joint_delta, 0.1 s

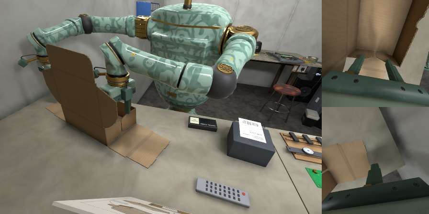R joints 101 64 -97 90 119 -100 54, 527 -411 63, 0 -2 -100, 5 -100 2, 0. L joints 90 10 -77 86 119 -122 28, 510 -1 86, 0 -1 -100, -100 -4 0, 61. Torso joints 239. Base. Camera 818 359 414, -72 -46 -53, -57 82 6

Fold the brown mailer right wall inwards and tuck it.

R487486501481494512487500 L489499498498487505495502 B500500500
